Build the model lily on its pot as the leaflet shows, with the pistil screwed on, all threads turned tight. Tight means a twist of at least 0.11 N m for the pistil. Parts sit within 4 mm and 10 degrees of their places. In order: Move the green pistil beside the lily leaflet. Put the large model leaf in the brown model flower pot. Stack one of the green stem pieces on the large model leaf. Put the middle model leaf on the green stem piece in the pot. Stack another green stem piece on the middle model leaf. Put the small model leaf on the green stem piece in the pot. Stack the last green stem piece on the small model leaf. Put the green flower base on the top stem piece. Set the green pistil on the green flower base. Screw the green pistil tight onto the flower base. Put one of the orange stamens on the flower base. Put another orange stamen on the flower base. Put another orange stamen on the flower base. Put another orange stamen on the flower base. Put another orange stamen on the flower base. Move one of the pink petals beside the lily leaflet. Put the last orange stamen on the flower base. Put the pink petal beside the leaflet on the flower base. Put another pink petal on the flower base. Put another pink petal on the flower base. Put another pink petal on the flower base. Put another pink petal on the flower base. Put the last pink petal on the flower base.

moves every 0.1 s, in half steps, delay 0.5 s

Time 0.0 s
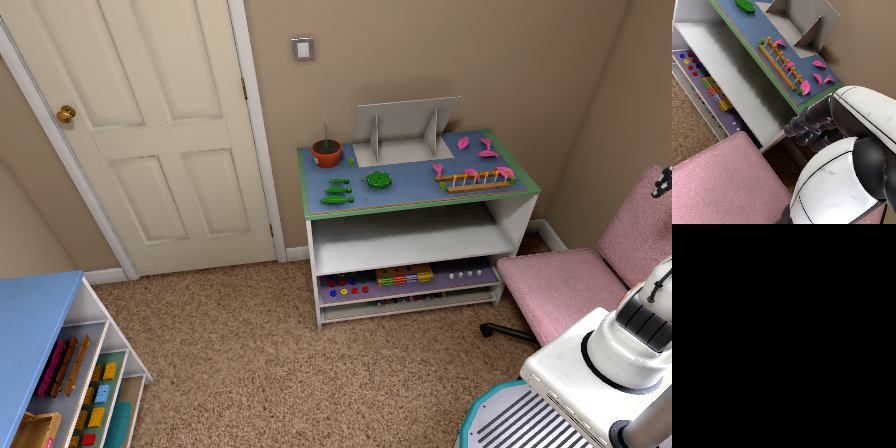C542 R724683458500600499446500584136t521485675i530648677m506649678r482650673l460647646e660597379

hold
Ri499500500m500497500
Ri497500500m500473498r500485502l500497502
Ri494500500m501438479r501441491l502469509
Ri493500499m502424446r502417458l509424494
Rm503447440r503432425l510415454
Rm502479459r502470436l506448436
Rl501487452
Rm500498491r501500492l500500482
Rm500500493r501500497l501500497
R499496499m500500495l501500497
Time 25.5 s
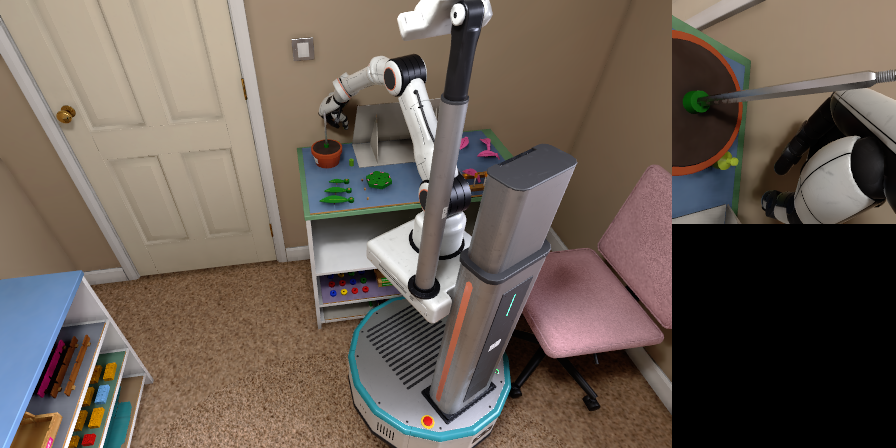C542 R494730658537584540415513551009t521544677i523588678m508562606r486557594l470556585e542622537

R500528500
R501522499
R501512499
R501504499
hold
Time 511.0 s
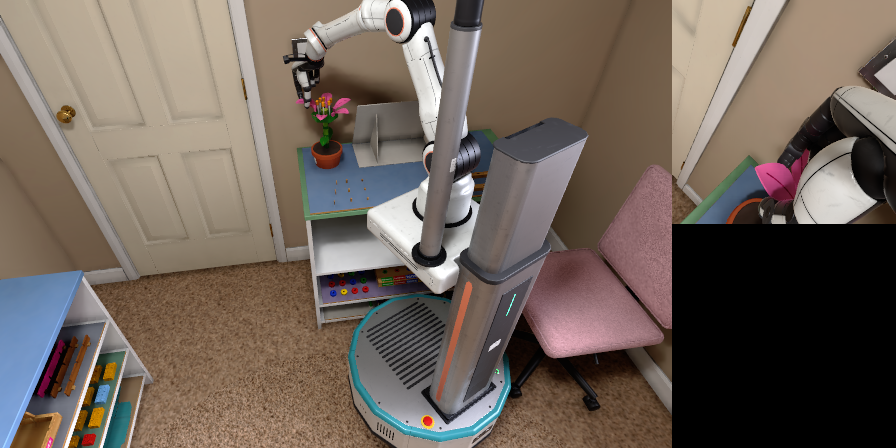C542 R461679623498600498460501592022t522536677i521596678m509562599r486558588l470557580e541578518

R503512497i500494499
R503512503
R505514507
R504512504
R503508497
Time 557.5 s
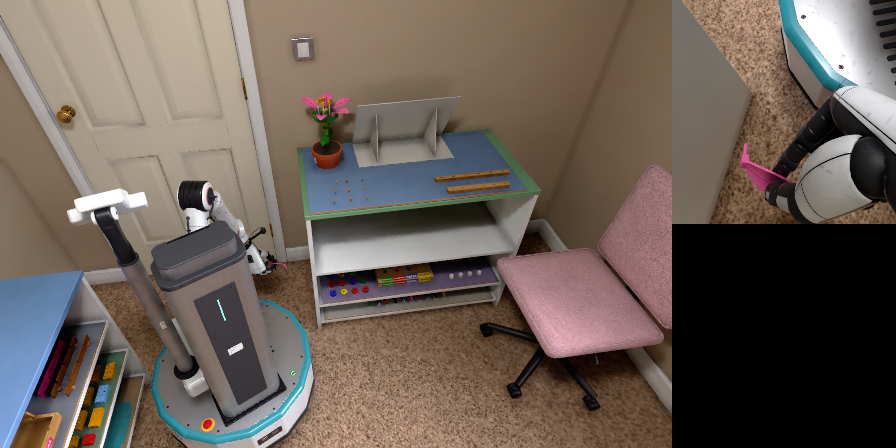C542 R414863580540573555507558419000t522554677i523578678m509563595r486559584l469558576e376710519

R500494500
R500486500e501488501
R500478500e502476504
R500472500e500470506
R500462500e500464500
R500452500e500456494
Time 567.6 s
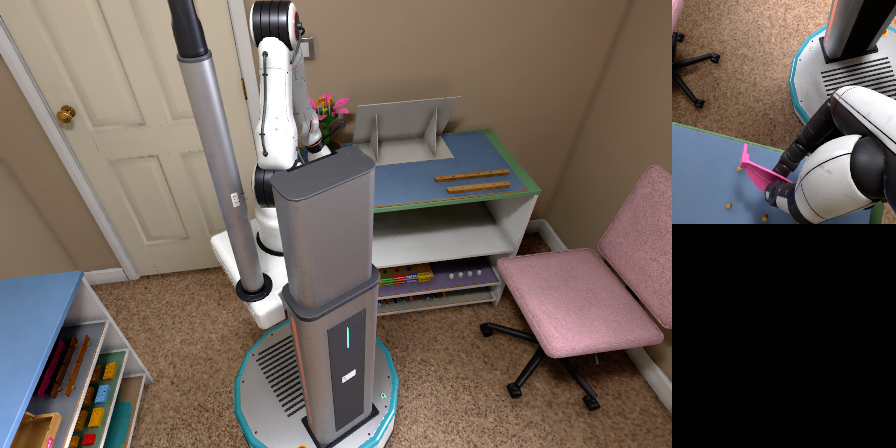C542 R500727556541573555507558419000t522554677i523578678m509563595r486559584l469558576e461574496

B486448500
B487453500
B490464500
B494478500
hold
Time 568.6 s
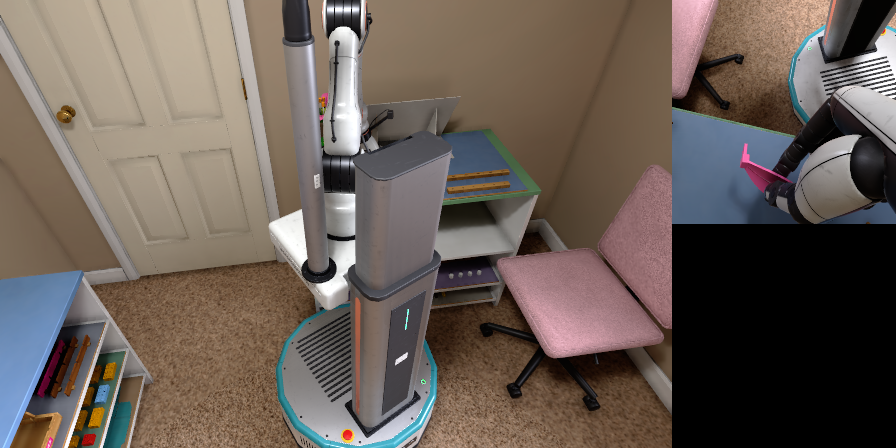C542 R540727570542573555506558419000t522554677i523578678m509563595r486559584l469558576e501574509

hold
R509496517
R522496536500498500500
R535514556499496499500
R543534569499496499500
R542548570499496499500
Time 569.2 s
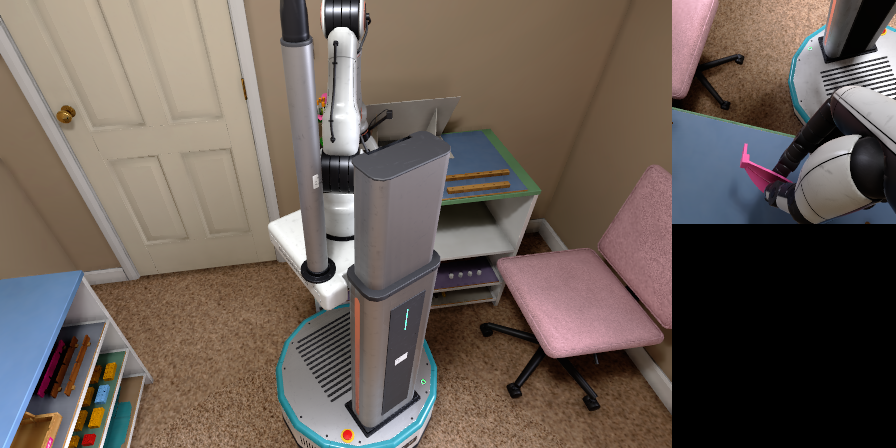C542 R539727570542572555506558419000t522554677i523578678m509563595r486559584l469558576e501574510

R536552559500496497500
R525546538
R511536518501498499500t500505499
R503538506
R500544500
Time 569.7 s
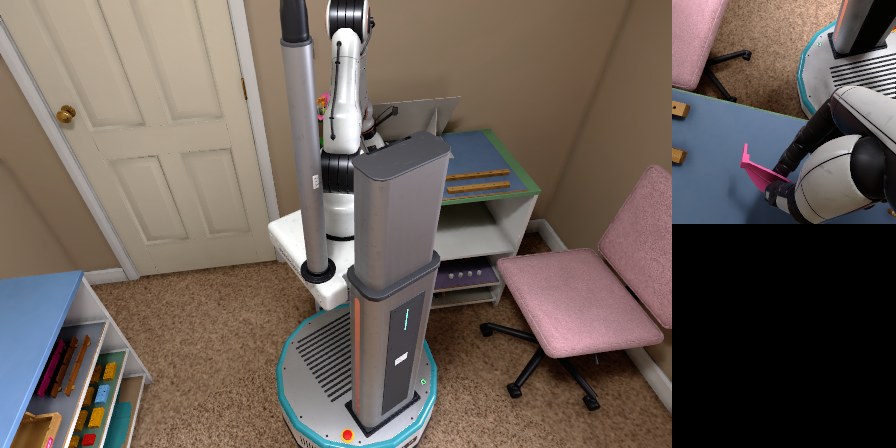C542 R547731583541573555508557418000t522554677i523578678m509563595r486559584l469558576e505582523

R499536499
R497520497
hold
hold
R500498497
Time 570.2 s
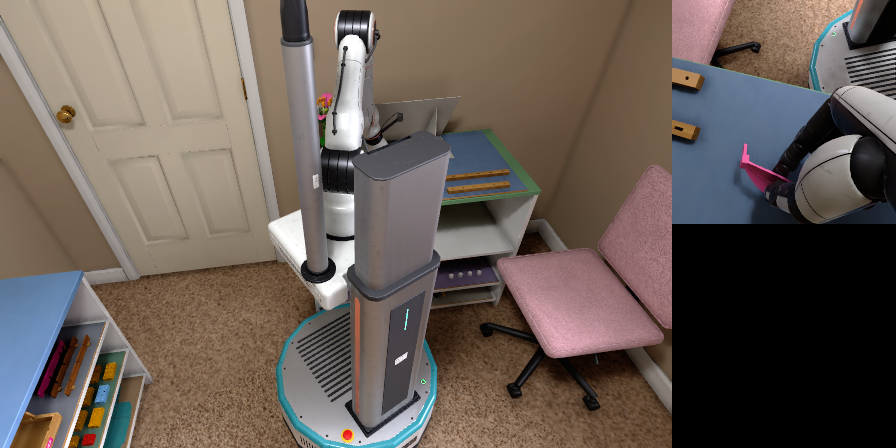C542 R552743591541573555511556418000t522554677i523578678m509563595r486559584l469558576e508590532

hold
hold
hold
hold
R500500497
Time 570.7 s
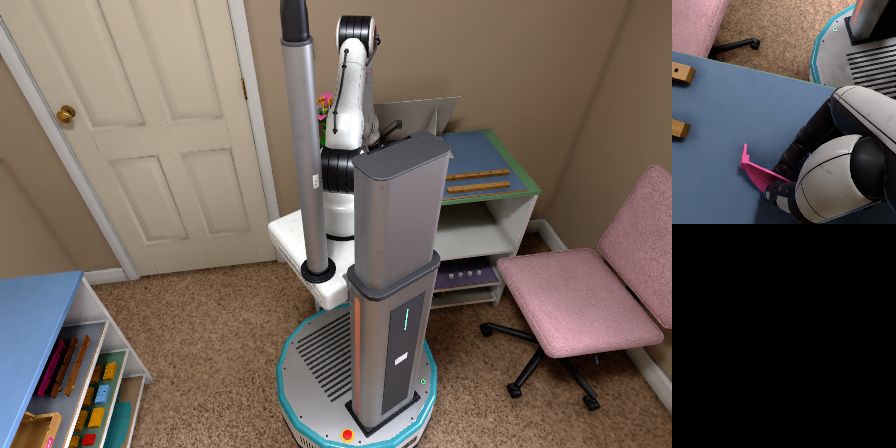C542 R552748591541573555511556418000t522554677i523578678m509563595r486559584l469558576e509593535

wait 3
Rt500503499i500498499
Rt500501500i500499500
Rt500499500i500501500
Rt500498500i500502500
Rt500497500i500502500
Rt500497500i499503500
Rt500495500i499505500m500500503r500499503l500499502
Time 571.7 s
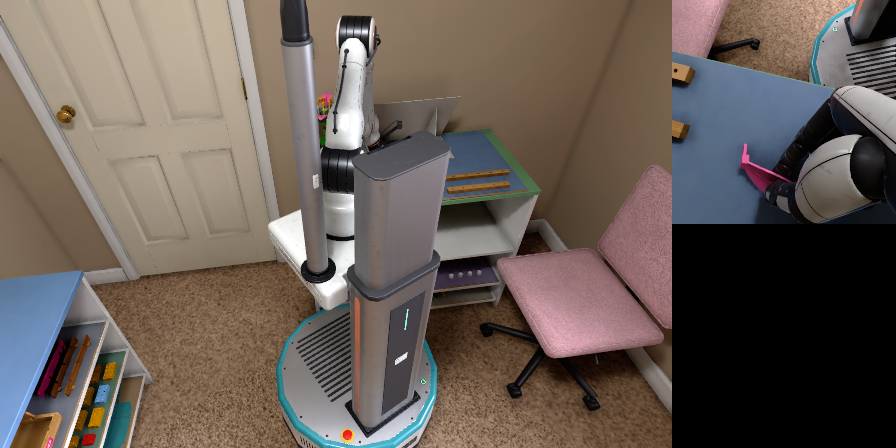C542 R552749590541573555511556418000t521554677i523578678m509563595r486559584l469558576e509593535

Rt500497500m500501505l501497504
Rm499502505l501498504
Rm499500503r500500503l501498504
R495490493i500501500m500500503r500500503l500500503
R489474485m500500503r500500503
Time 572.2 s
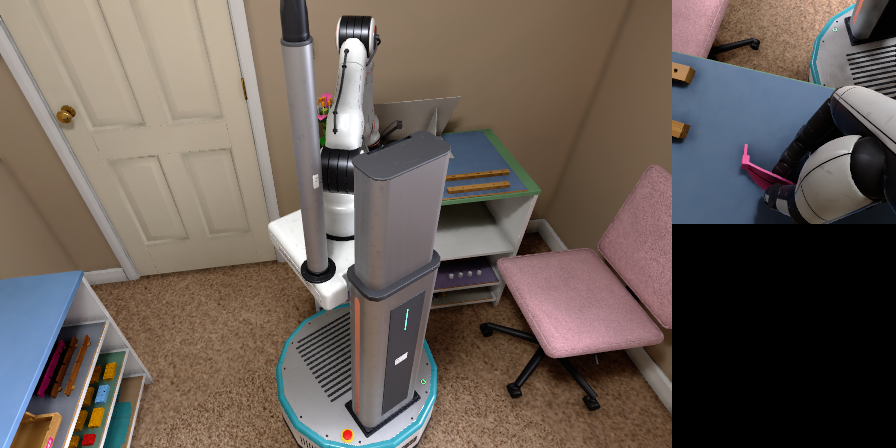C542 R552749590541573555511556418000t521550677i523581678m509563595r486559584l469558576e509593535

R488462481499496499500m500500503r500500503l500500502
R489460482496486499500r500500503l501500502
R495458488493472496500t500495500i499505500m500499502
R501458493491456492500t500489500i499510500r500499502
R504460496488446489500t500485500i499515500m500499501
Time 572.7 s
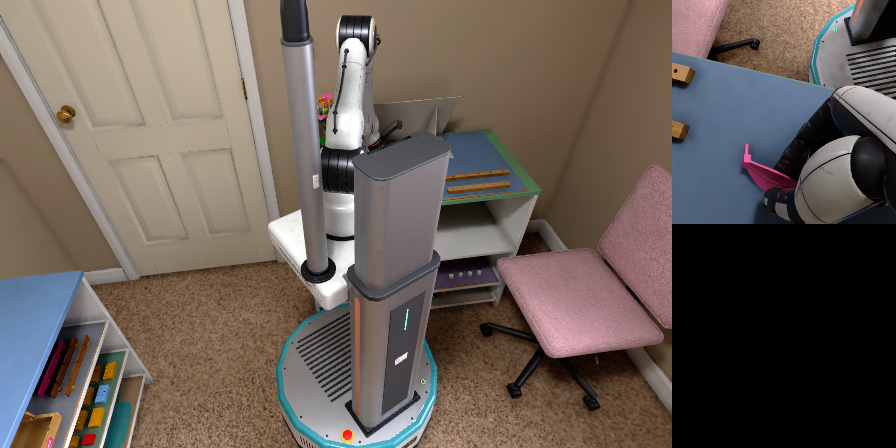C542 R552748590541573555511556418005t521548677i522585678m509563601r486558589l470555582e508593534

R506464497487446488500t500485499i499515500
R506464500485446487500
R506466500484446485500
R506468500485446484500t500499500i500501500
R504468501485446484500
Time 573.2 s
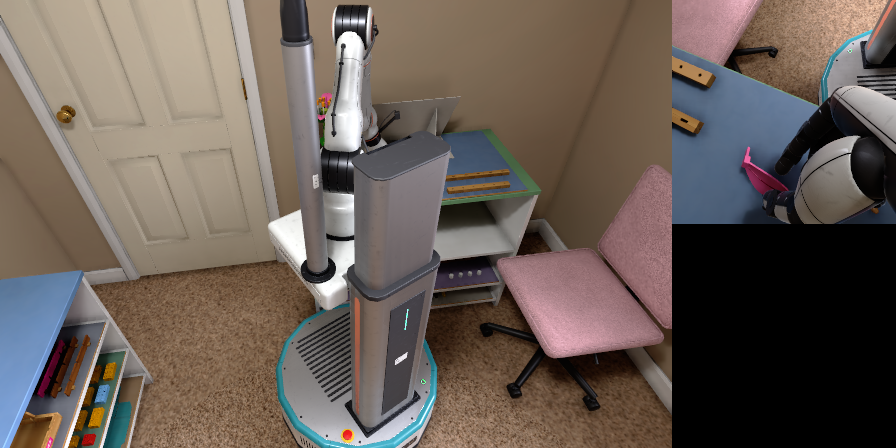C542 R549736587528575560534551421016t521540677i522592678m509563605r486557593l470555584e506582523

R503470503484448482500
R504470504484448482500
R503472503485450481500
R503472506483448480500
R503474506483448480500
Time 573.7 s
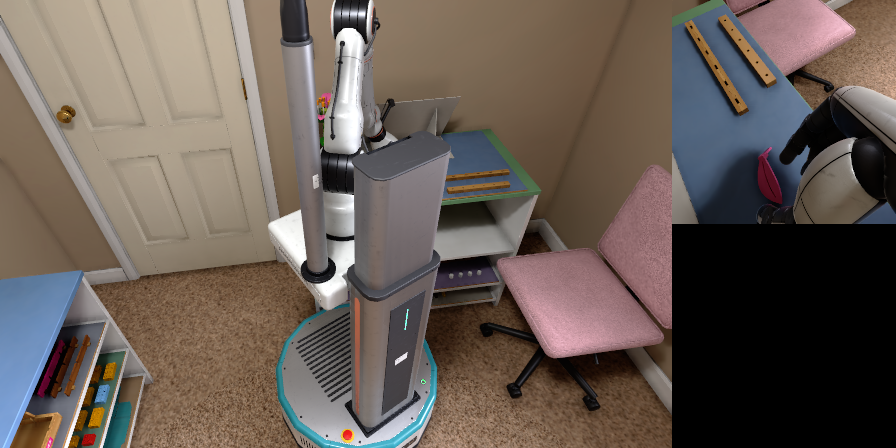C542 R550728587506582557576533445034t521528676i521604678m509562605r486557594l470555584e506576513

R502474507485448478500
R502478507483450477500
R502484507482452475500
R502492510480452477500
R502502510479452478500
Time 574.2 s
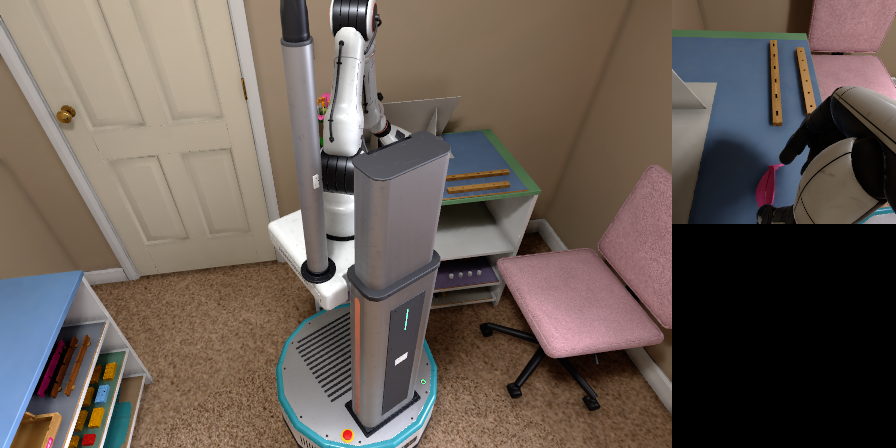C542 R550721587495590544597514482034t521528676i521604678m509562605r486557594l470555584e506573507

R502512510479452478500
R500516508478452477500
R496520507478452477500
R496522507478452477500
R496524504476454479500
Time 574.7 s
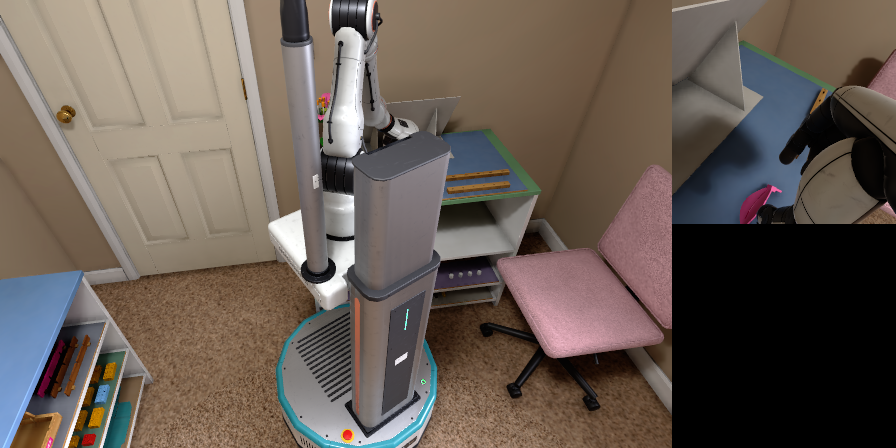C542 R551717589499597522594494534034t521528676i521604678m509562605r486557594l470555584e507572504

R494524503476452479500
R494528503476452479500
R494530503479454481500
R496530502481458483500
R496526499485466487500
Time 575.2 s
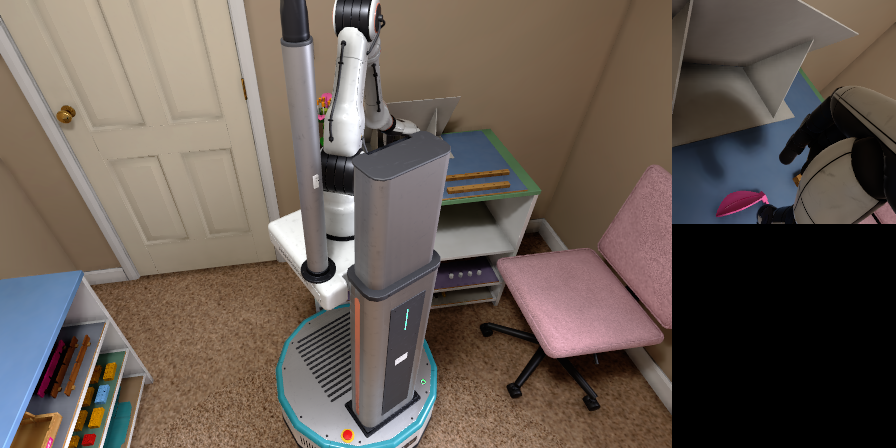C542 R552723590515599502566489575033t521528676i521604678m509562605r486557594l470555584e509574509

R496518499491478492500
hold
R500500500500498500500
hold
hold
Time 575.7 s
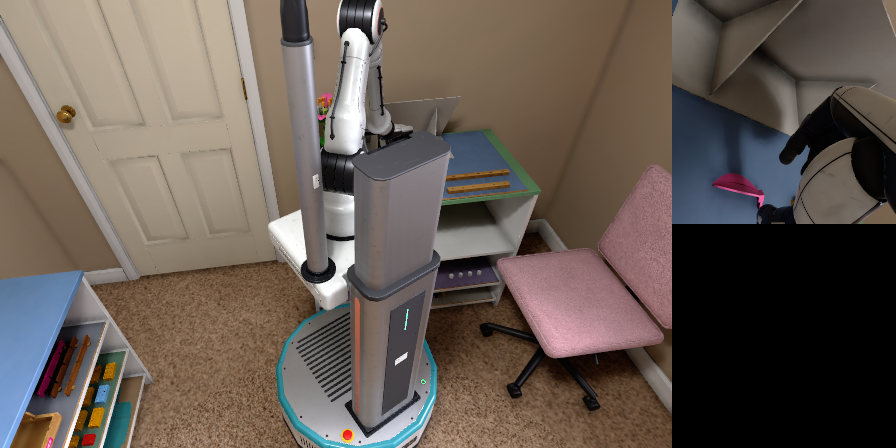C542 R552730591534594492529498596033t521528676i521604678m509562605r486557594l470555584e511578515

R500496497504500504500t500501500i500498500
R503494494510498507500t501505500i501495500m500500497r500501497l500501498
R504498493515496508500t500505500i500495500m500500501r499500500l500501500
R505504491518496510500t500504500i500495500m500500501r500500501l500500501
R507506493520494513500t500503500i499496500
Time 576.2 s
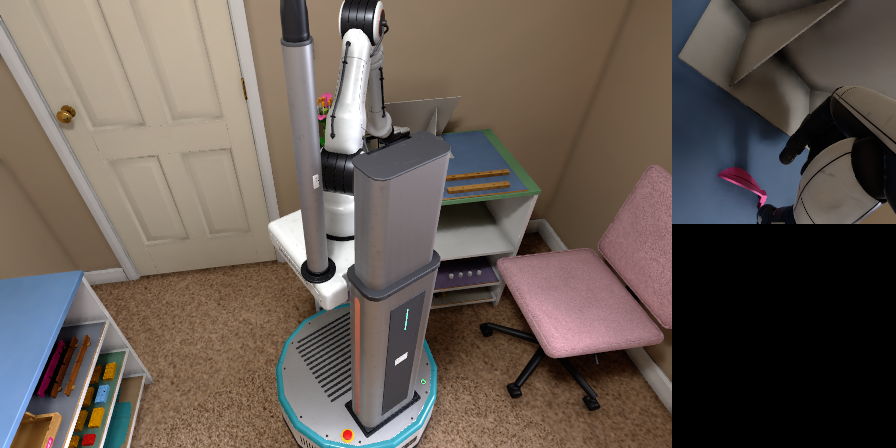C542 R552733591538592491519501598033t521528676i521604678m509562605r486557594l470555584e511579517

R507508490523492516500t500503500i500495500
R507510490529492518500t500503500i500495500
R509512490534490522500t500503500i500495500
R511514488537488528500t500503500i500495500
R511518485541488532500t500504500i500495500
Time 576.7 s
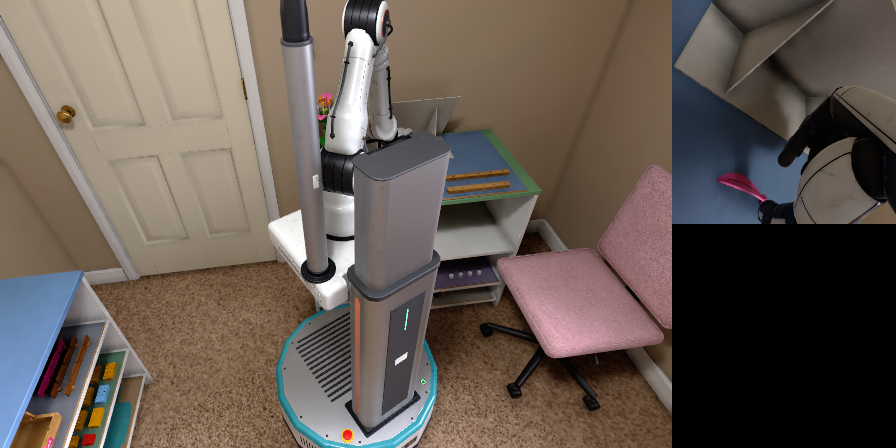C542 R552733590533594501517493598026t521533676i522600678m509562605r486557593l470556584e514578515

R511520488541486535500t500504500i500495500
R511522488541486535500t500506500i500494500
R509518490532490527500t500504500
R505518491522494520500t500504500i501495500
R503524497t499504500i500497500
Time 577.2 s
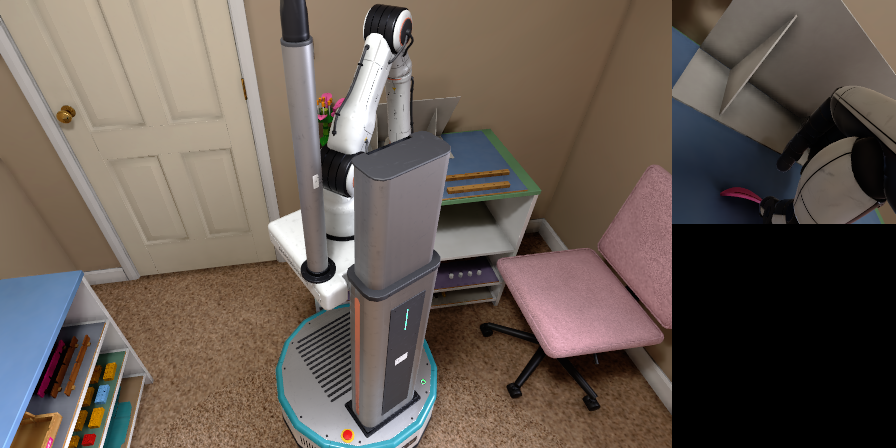C542 R553736590510594534512465593017t521538676i522592678m509562605r486557594l470555585e535588517

R500534500504500504500t500504500
R499530501t500504500
R500522497t500502500i500497499r500500499l500500499
R500512494t500502500i500500499r499500500l501500500
R498504493i500501500
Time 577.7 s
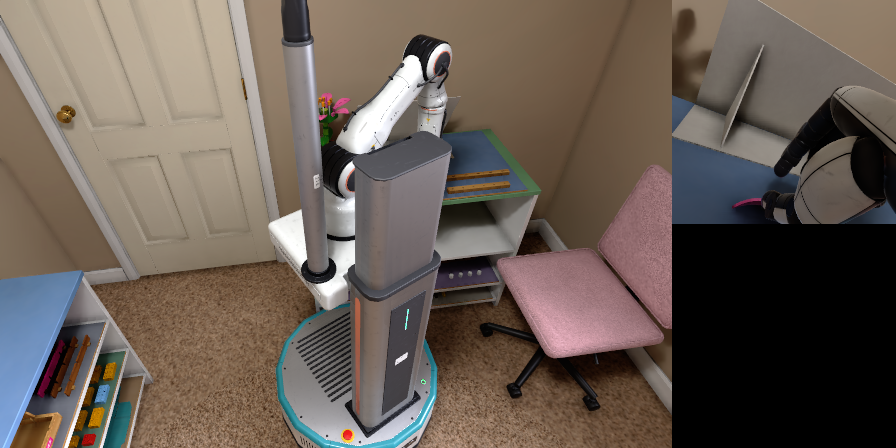C542 R553740588484580558515444581007t522545676i523584679m509562605r486557594l470555585e556606517

R500500492
R498498490
R497498489
R497500492
R497500492
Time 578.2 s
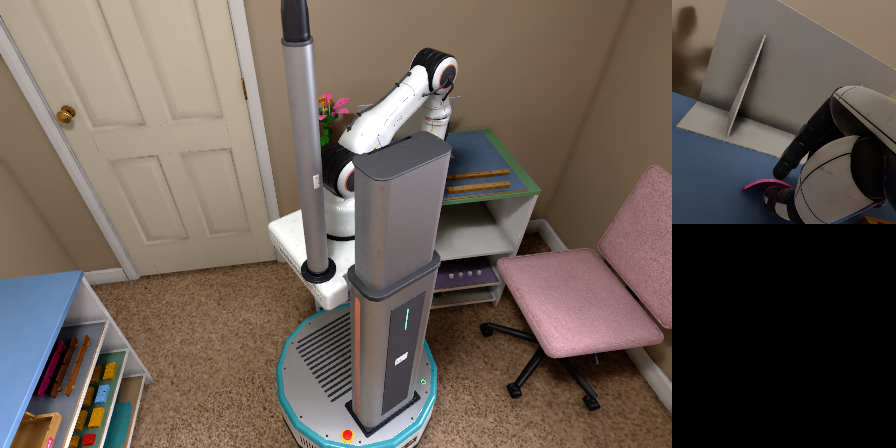C542 R553746588483579559516443581001t521549676i523581677m509562605r486557594l470555584e559612519

R497500492
R498502490
R498504490
R498504493
R498504493
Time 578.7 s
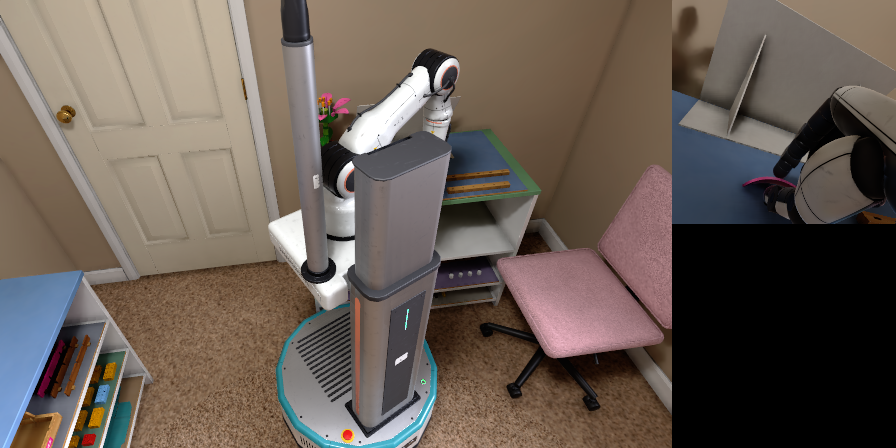C542 R553746586484579559516443581001t522550676i522583678m509562605r485557594l470555585e560612518

hold
hold
hold
hold
R499500499499500499500
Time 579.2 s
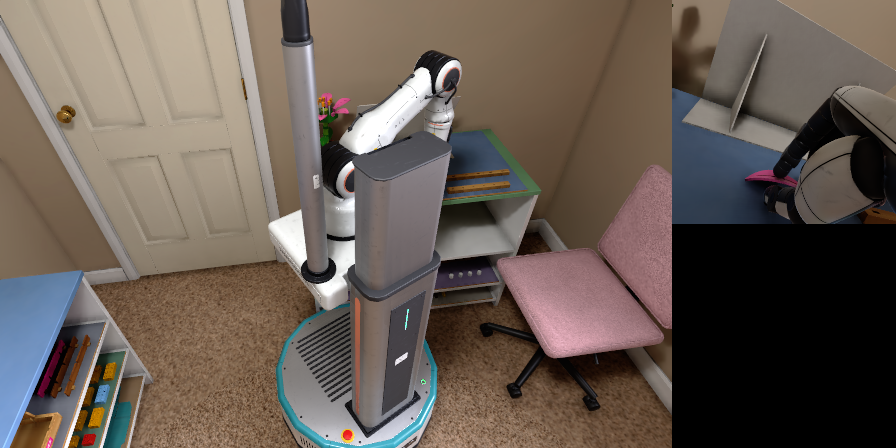C542 R553747584484579559516443581001t522550676i522583678m509562605r485557594l470555585e561613517

R500502497
hold
R499502499
hold
hold
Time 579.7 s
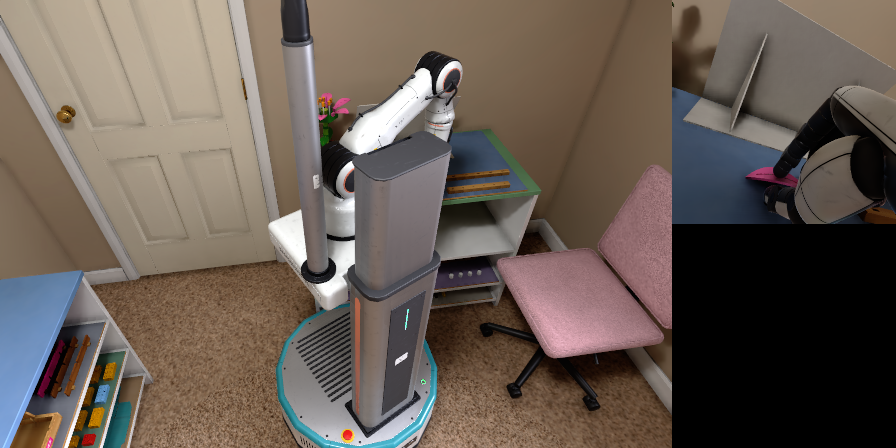C542 R553747583484579559516443581001t522550676i523583678m509562605r485557594l470555585e561613517

R499502499i500498499
R497502497
hold
R499502499
hold
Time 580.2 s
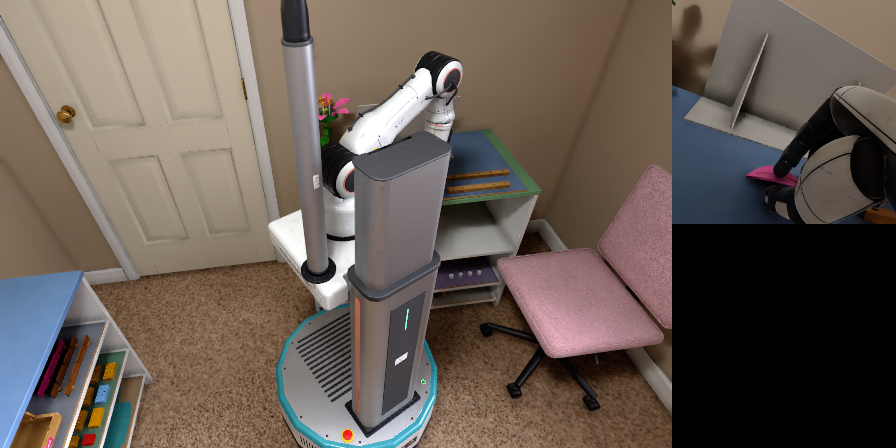C542 R553748583484579559515443581002t522550676i522584679m509562605r485557594l470555585e561613516

Ri500497500
Rt500496500i499501500
hold
R499500499t500498500i499501499
R498498496t500495500i498506499
R498494496i498507499
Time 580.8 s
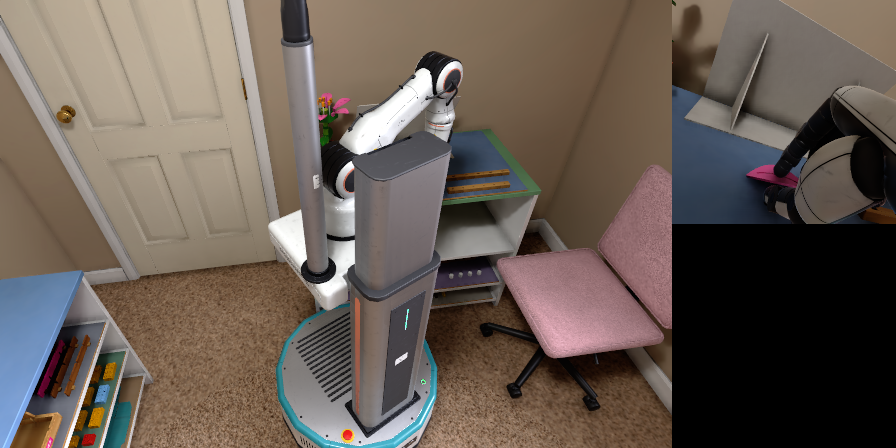C542 R553748582484579559515443581002t522550676i522584678m509562605r485557594l470555585e562613516

R497490494i499506500
R497486494t500496500
R495474493501498499500t500495500i500504501
R497462494497500497500
R494462503482504490500
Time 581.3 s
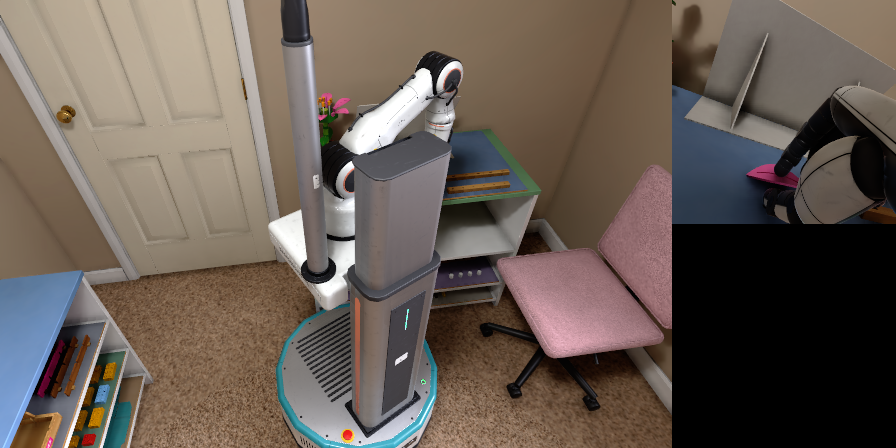C542 R553748582484579559515443581008t521545676i522588677m509562605r485557594l470555585e562612516

R491470513469508480500
R487478518461508475500
R488480519459510474500
R488480519461510475500
R488484519461508478500t500498500i499503500
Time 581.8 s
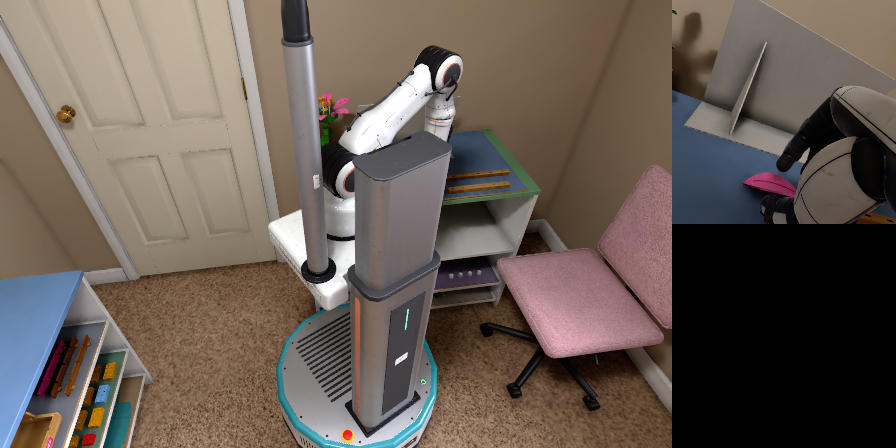C542 R553741581486581557515445582019t521538676i522594678m509562605r485557594l470555585e555602513

R490486520462508479500t500493500i499508500
R490488520466508480500t500491500i500510500
R490490518471506484500i500507500
R494496513477504487500
R496498510484504491500
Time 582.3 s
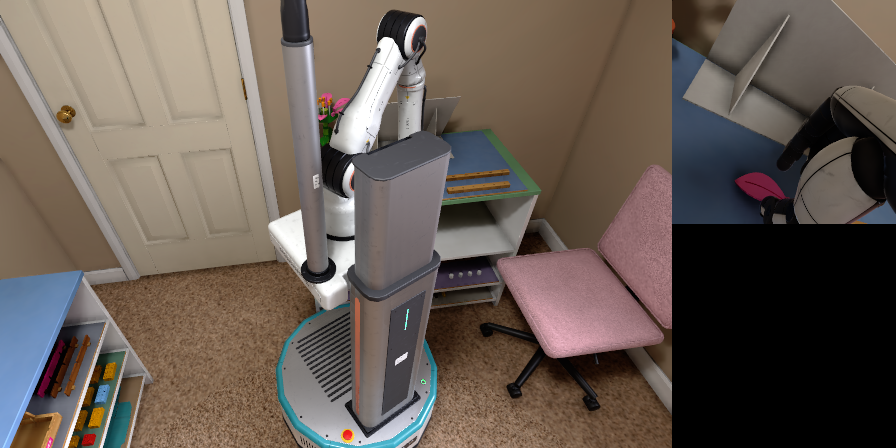C542 R552737584509596525513474596019t521538676i522594678m509562605r485557594l470555585e528582514

R496502504491502495500
hold
hold
hold
hold
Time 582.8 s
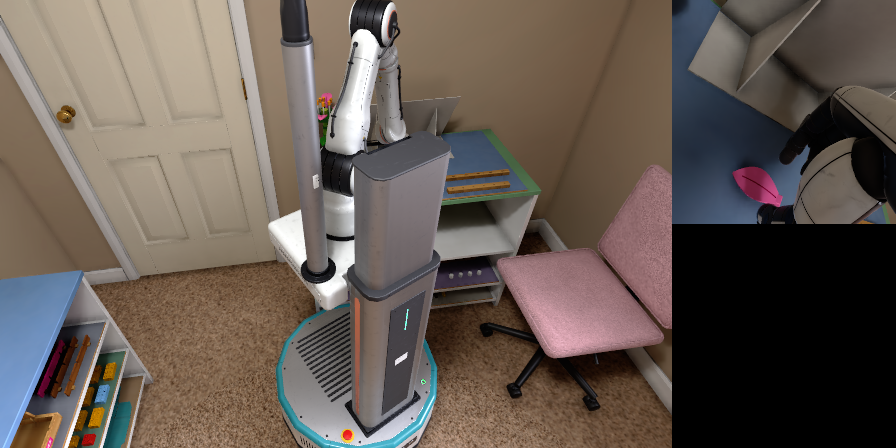C542 R551736587523597497517499599033t521529676i521604678m509562605r485557594l470555585e517579514

R502520507500502500500
R505540515
R505546512501502499500
R503540506
R499532499
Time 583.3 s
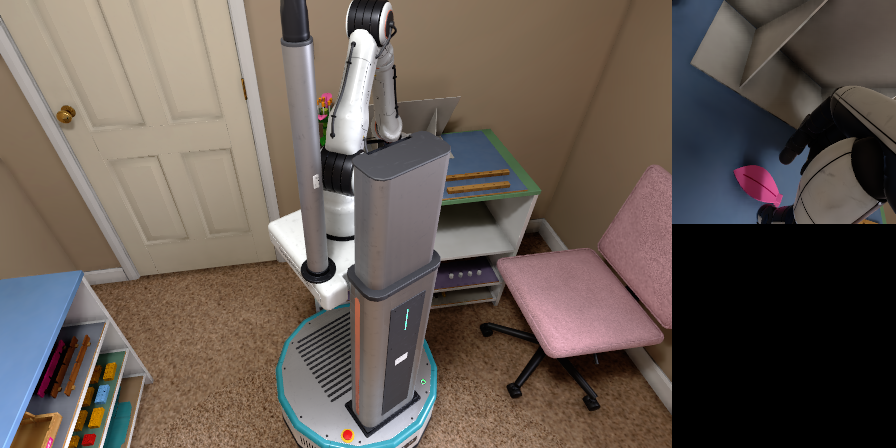C542 R551736587525597495517501598033t521529676i521604678m509562605r485557594l470555585e516579515

R499522499
R499510499
R499504499
hold
Rt500503500i500496500
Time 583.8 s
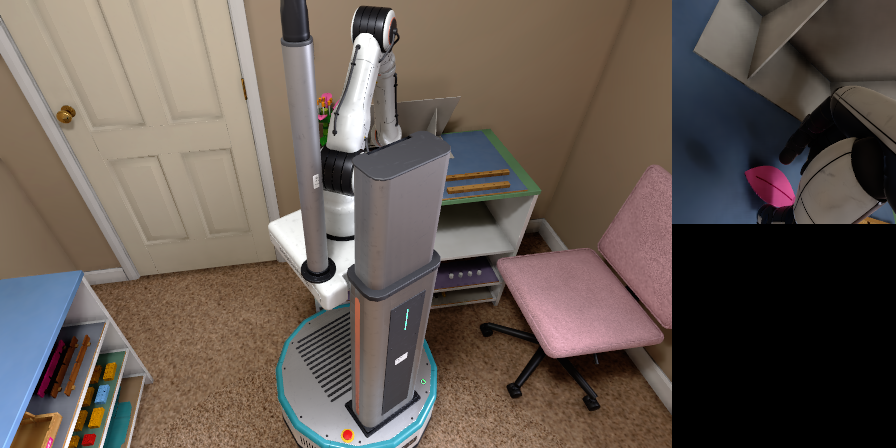C542 R552747589525597494519501598033t521529676i521604678m509562605r485557594l470555585e520587524

Rt500505500i500494500
Rt500505500i500494500
Rt500504500i500494500
Rt500504500i500494499
Ri500494499
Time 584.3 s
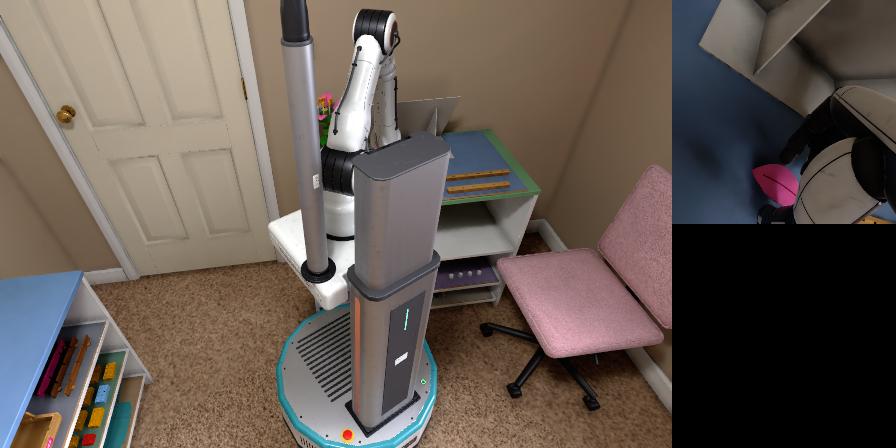C542 R552749590525597495519500598032t521529676i521604678m509562605r485557594l470555585e520588526

Rt501500500i500498500
Rt500502499i500497499m500500498r500500497l500501498
R499496499m500500496r500500496l500500497
R499484499t500504499i500496499m500500495r500500496l500500496
R500472500m500500496r500501496l501501497
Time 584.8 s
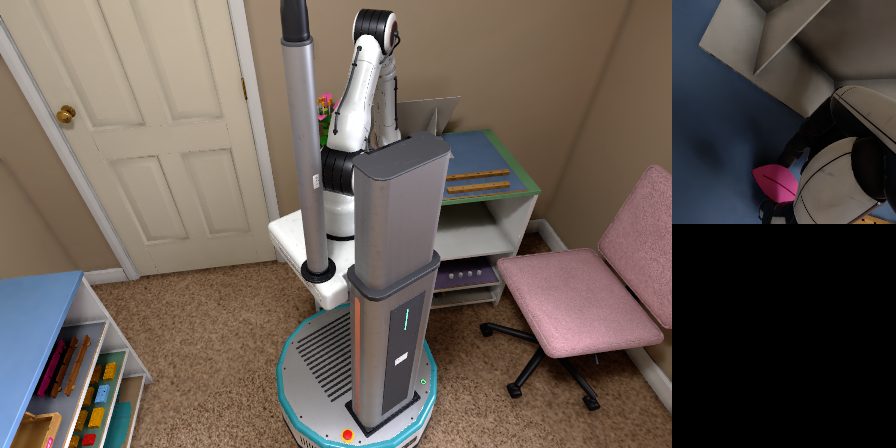C542 R552749590525597495519500598023t521534677i522596678m509562605r485557594l470555585e520588526

R500462500t500504500m500500497
R500462497l501501499
R500474497
hold
hold
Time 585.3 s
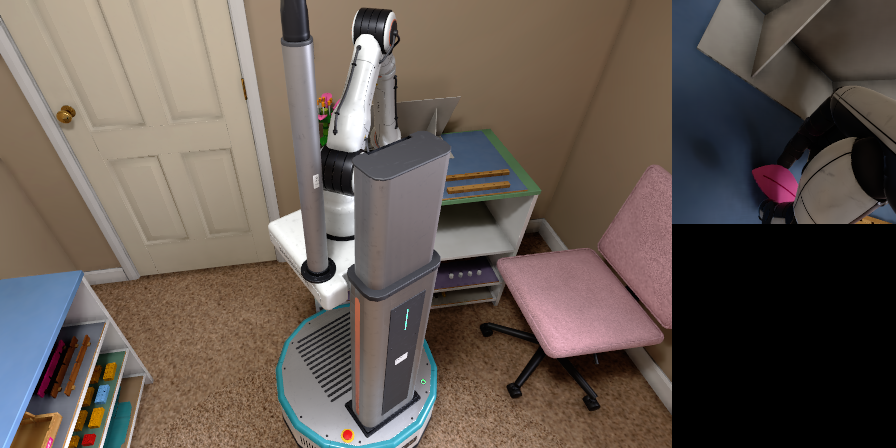C542 R552746590526597495519500598023t521534676i522595678m509562600r486557589l470556580e519586524

hold
hold
R485472492501498499500
R471442484504496498500
R454420480504494501500
R442412475500494506500
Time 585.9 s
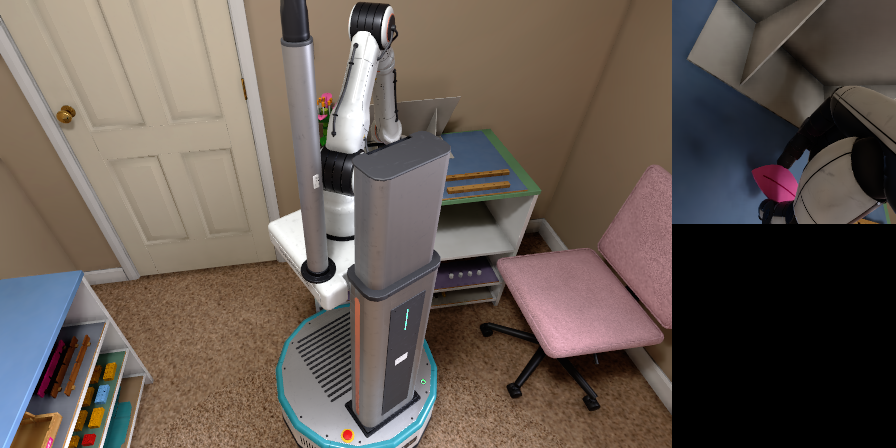C542 R552741590525597495519500598023t521534677i522595678m509562598r486558588l470557579e518582520

R438408473498496509500
R438414476495496514500
R442420480495496517500
R448430483495494517500
R445430483494494519500
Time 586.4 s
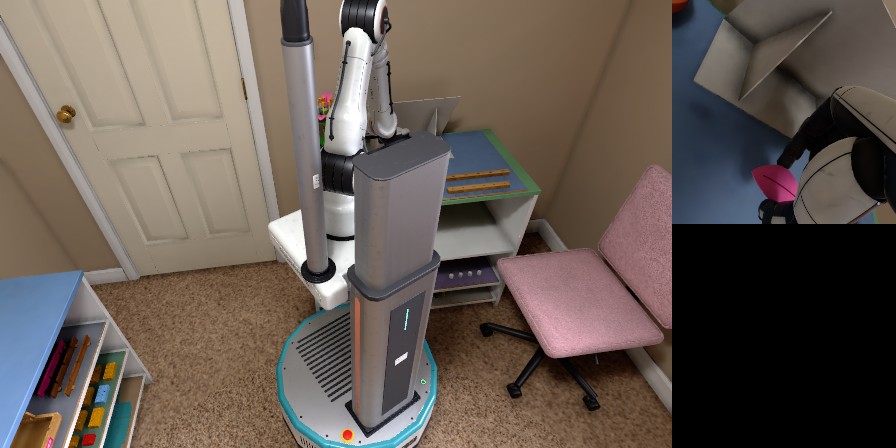C542 R543725586525597498515498599023t521534677i522595678m509562598r486558588l470557579e509572505

R438424485494494522500
R433418485494492524500
R429414487496488529500
R427416488497486530500
R425418494499484531500
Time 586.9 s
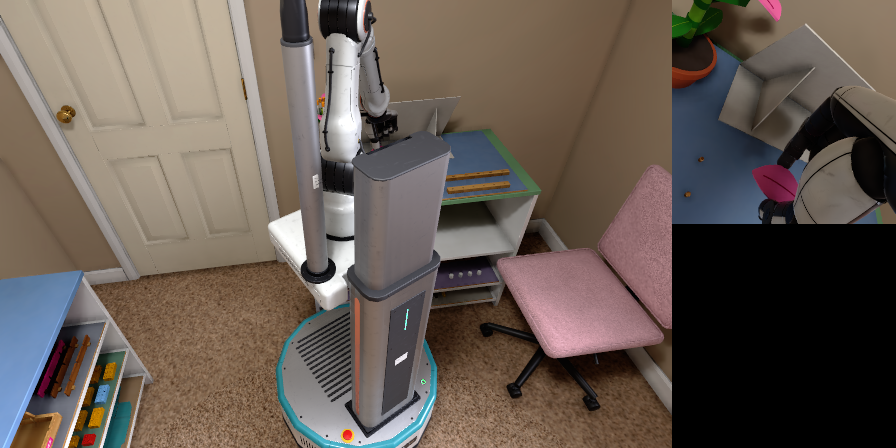C542 R527704580512599497511502599023t521534677i522595678m509562598r486558588l470557579e500565479

R423420498499482531500
R424424504500480530500
R418428510503476527500
R412432517507474517500
R409442529509474508500
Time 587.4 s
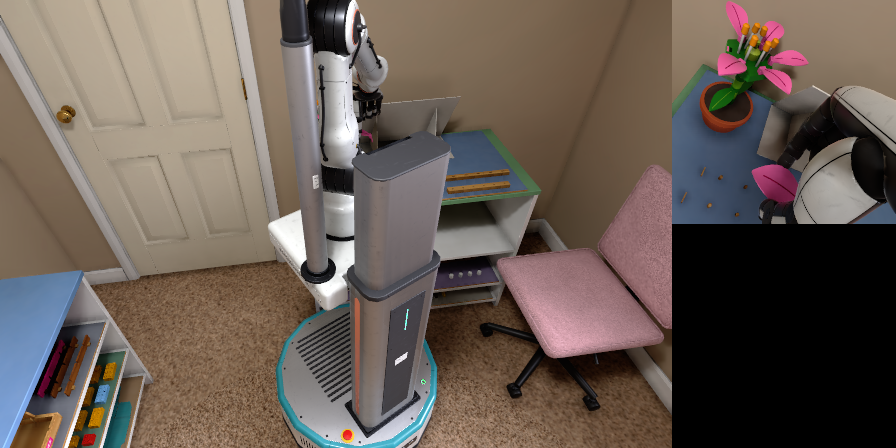C542 R507682577489599495499505600023t521534677i522595678m509562598r486558588l470557579e494565461

R407454546509474505500
R415472564504476504500
R425494580500478503500
R439516591496484504500
R454534599496490504500
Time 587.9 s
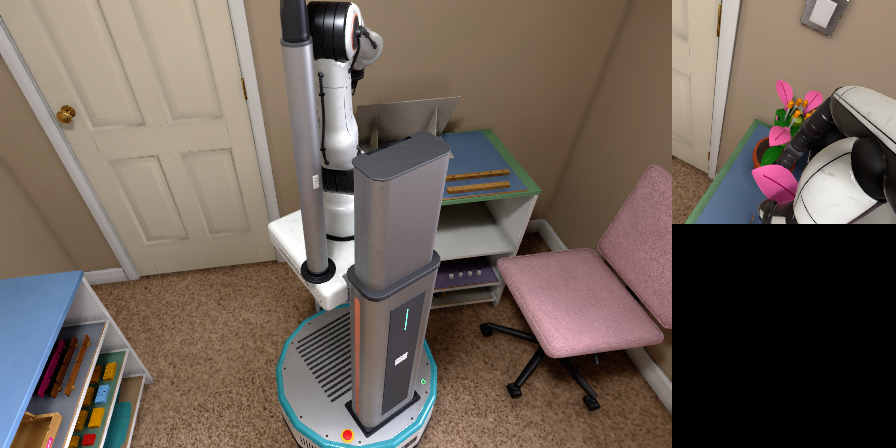C542 R483663581475597495476499597023t521534677i522595678m509562598r486558588l470557579e494566458

R470546599496494504500
R481556596496496504500
R489558590
R495552574500502503500
R498538552501502501500
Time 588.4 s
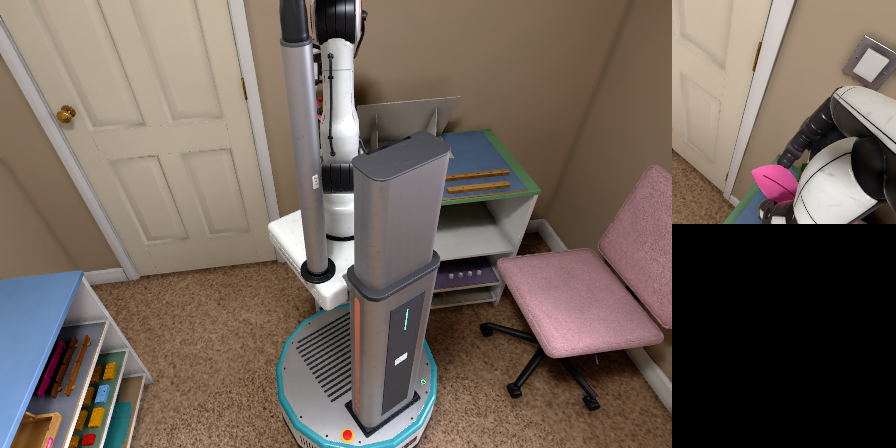C542 R465663600476596489460501592023t521534677i522595678m509562598r486558588l470557579e497565477

R501520525
hold
hold
hold
R503510497501502501500
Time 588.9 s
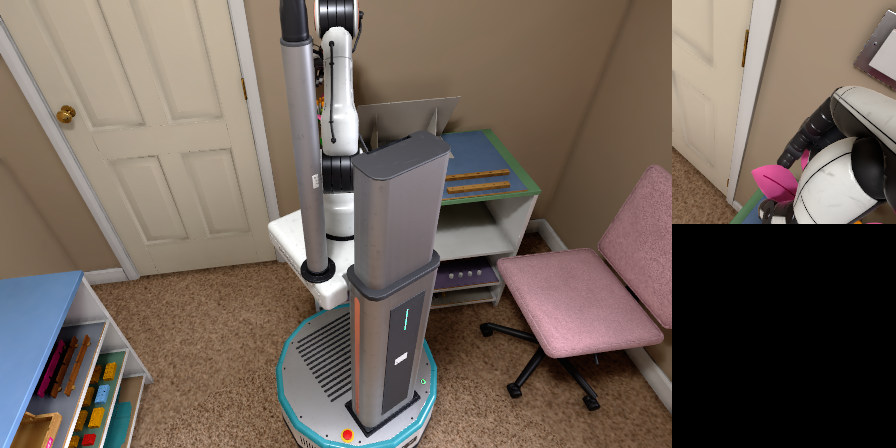C542 R461678623475595483457505590023t521534677i522595678m509562598r486558588l470557579e497574511

R505518494503502503500
R505518494
R501512496
hold
hold
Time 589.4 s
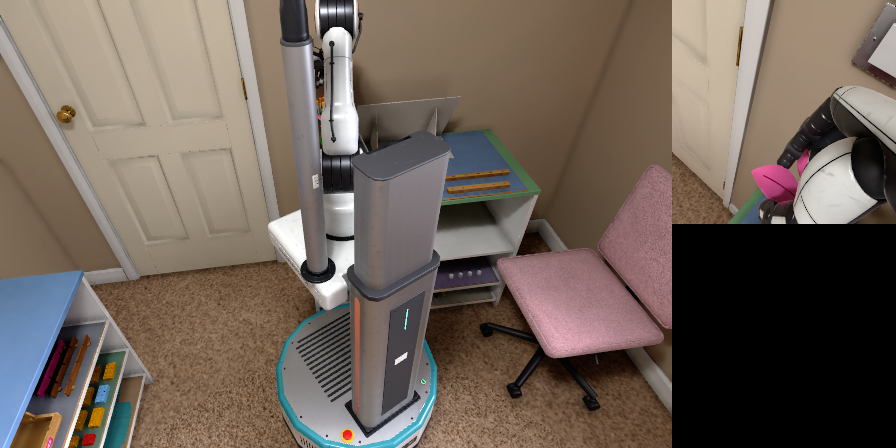C542 R461679624474595484458503591023t521534677i522595678m509562598r486558588l470557579e497575511

hold
hold
hold
R501500496t500505499i501496500m500500499r500501498l500500499
R503500494m500500497r500501497l500500498
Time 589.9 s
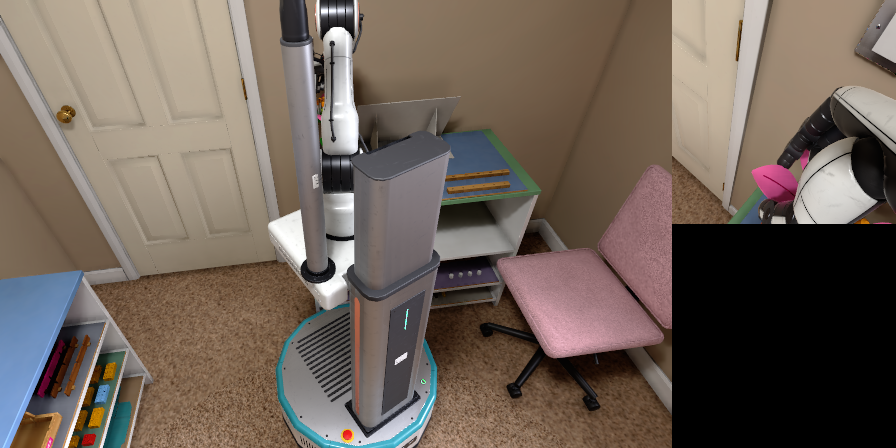C542 R462683624474595486458502591023t521534677i522595678m509562598r486558588l470557579e497575512

R501502496t500506499i500495499r500501497l500500498
R503502497i500494499m500500498r500501498l501500498
R500504497
R500504497
hold
R501502499
Rm500501499r500500499l500501499
hold
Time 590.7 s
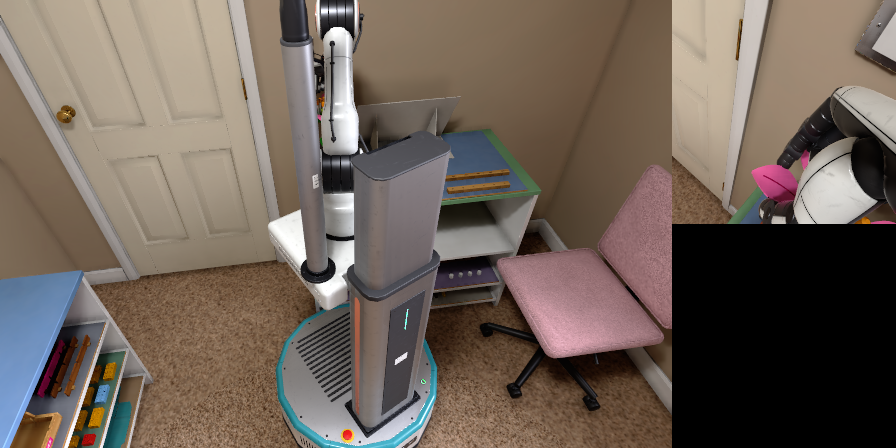C542 R462683623474595486458502591022t521535676i522595678m509562596r486559585l469557577e497575512

hold
R503504497
R503512497
R501516499
R501512499
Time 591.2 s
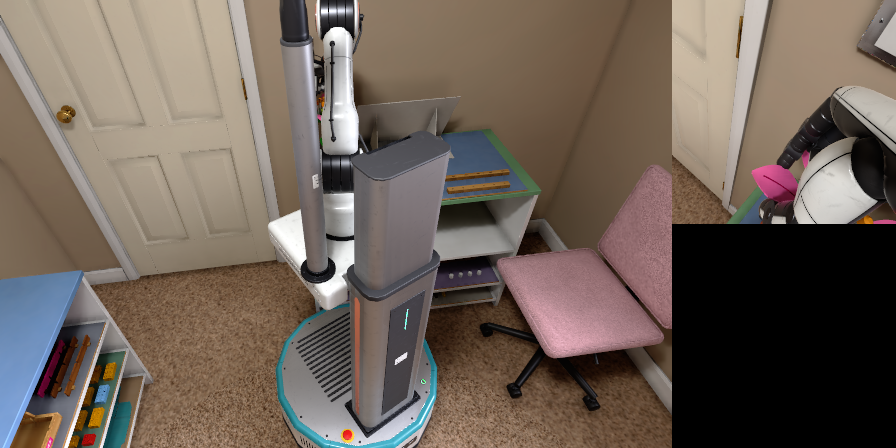C542 R462685623474595486458502591023t521535676i522595678m509563594r486559584l469558576e497575512

R501506499
hold
hold
R504502498t500503499i500497499
Rt499500500i500500501
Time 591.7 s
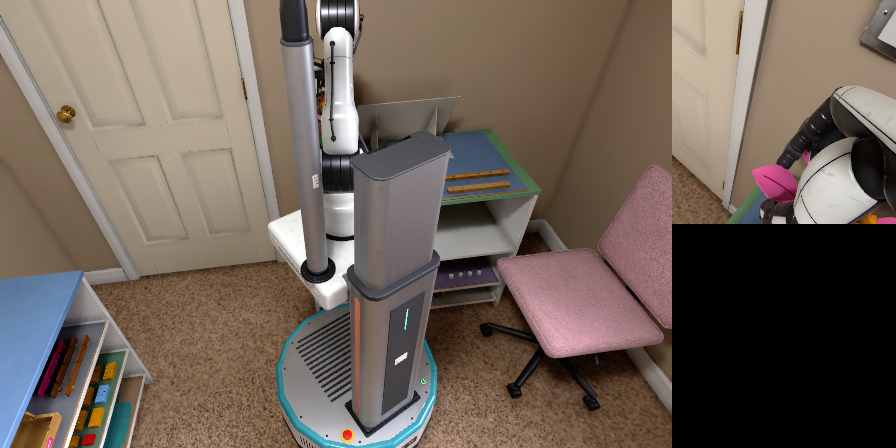C542 R462687623473595485458502591023t521535677i522595678m510563594r486559584l469558576e497576514

Rt500499500i500501500
Rt500498500i500502500
Rt500497500i500503499
Rt500494500i500507500m500500503r500499503l500499502
Rt500496500i500506500m500499507r500500504
Rt500498500m499499508r500500505l500499502
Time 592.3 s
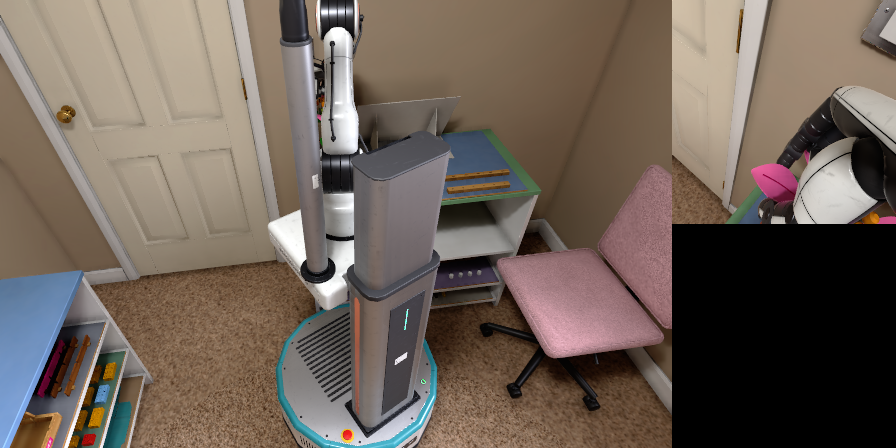C542 R463688623474595485458502591023t521535676i522596679m510563594r486559584l469558576e497576514

Rm499499507r499501505l500500502
Rm500500503r500500503l500500502
R500488497m500500502r500500503l501500502
R500472497r500499502l501500502
R501450496t500495500i500505499m500500501r500499502l501500502
